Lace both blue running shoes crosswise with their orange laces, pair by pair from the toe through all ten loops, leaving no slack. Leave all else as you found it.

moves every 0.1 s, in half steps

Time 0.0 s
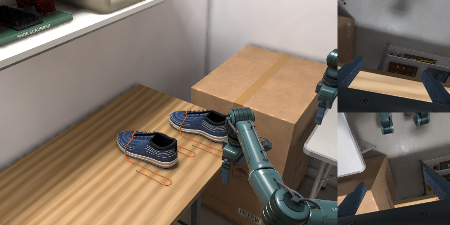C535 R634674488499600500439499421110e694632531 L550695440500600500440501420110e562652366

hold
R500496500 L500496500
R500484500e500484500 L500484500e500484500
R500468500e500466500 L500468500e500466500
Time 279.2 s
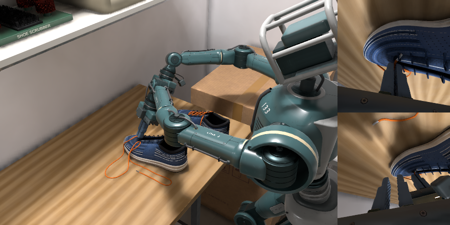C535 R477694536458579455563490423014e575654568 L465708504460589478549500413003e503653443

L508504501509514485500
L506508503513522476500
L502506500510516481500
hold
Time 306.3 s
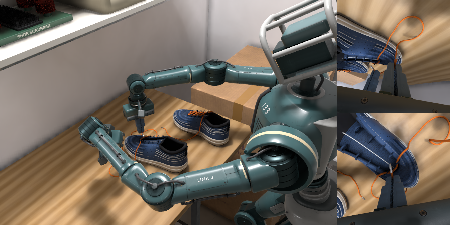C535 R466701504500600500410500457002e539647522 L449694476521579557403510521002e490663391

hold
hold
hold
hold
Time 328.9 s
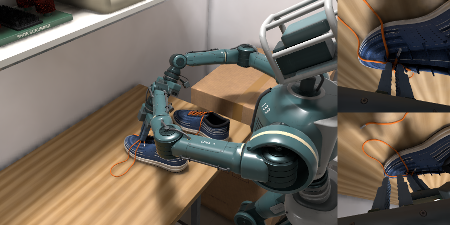C535 R482693530458579456563490423014e578653570 L468708501465593488533500406009e497655432

L500500500500500500491
hold
L500498500
L502496500500494500500
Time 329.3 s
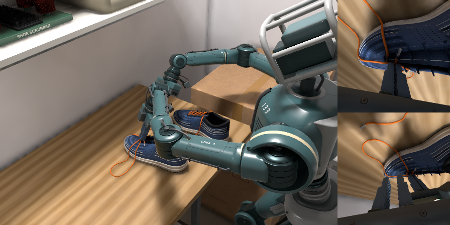C535 R482693530458579456563490423014e578653570 L468708501465593488533500406002e497655432

L504494501500490500500
L510496502500492498500
L514500503501494494500e501494504
L515502505501496492500
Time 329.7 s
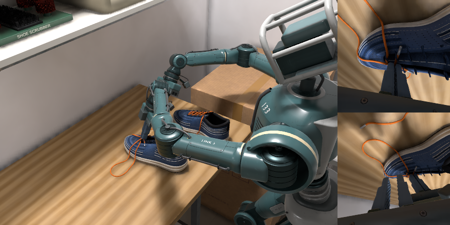C535 R482693530458579456563490423014e578653570 L470707501467594486538500408002e497654434

L513500505503496494500
R500500500 L509500504
L504500501500498498510
L502500500500500498507
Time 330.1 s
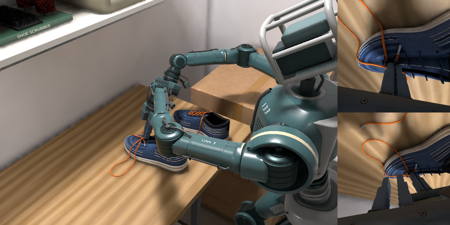C535 R482693530458579456563490423014e578654570 L472707502470595487540500409005e497654434

hold
hold
L498498500
L498492500
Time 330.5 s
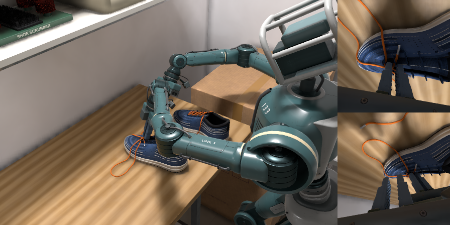C535 R482693530458579456563490423014e578654570 L472707502471595487540500408008e497654434

L498484500500502500500
L492486501500510498500
L486490499500516498503
L490496498500512498500
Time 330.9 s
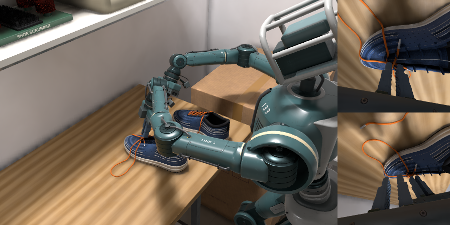C535 R482693530458579456563490423014e578654570 L471704502471595489534500406011e497653433

hold
L500500500
hold
hold
hold
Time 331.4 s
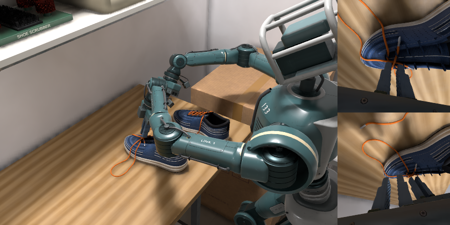C535 R482693530458579456563490423014e578654570 L470704502471595490532500405011e496653432

L498492498504518499540
L494484497508538499540
L491488494511556498540
L491496494513566498538
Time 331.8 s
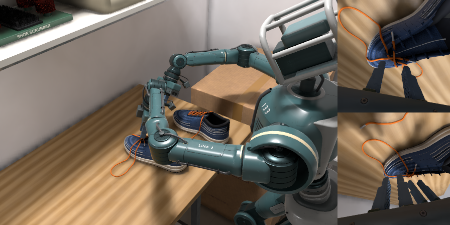C535 R482693530458579456563490423014e578654570 L469702501471596505501505400037e493653425

L493502493514572499500e477506425
L495502493514574499500
L495502493513574496500
R500500500500500500540 L495502493513572496500
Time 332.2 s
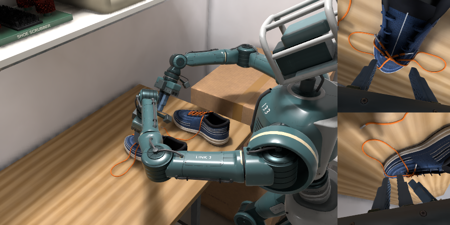C535 R482693530458579456563490423014e578654570 L468702499482594528450516415062e489655410

R499502496501496496540 L498502491513572496500
R499506486499494492540 L500502488513574494500
R496512469499486484535 L501502486510574490500
R494518456497480473500 L503502486506574487500
